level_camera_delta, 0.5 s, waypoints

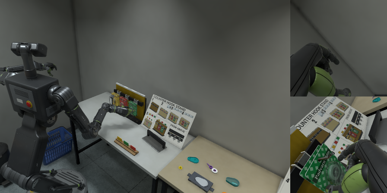R -75 914 1457, 60 33 73, 77 1 -64, 39, tips 15 10 125, 15 84 126, 6 44 69, -10 41 60, -22 40 54. L -787 706 1694, 14 86 48, -24 50 -83, 38, tips 15 -10 124, 15 -83 126, 6 -44 74, -10 -41 66, -21 -39 59. Base. Camera 1829, 2 47 88, 100 -5 0

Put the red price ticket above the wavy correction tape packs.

R474495469500500500501t500500500i500500500m500499506r500500506l501498505 L500500500500500500499t500500500i500500500m500500500r500500500l501500499 B500500500
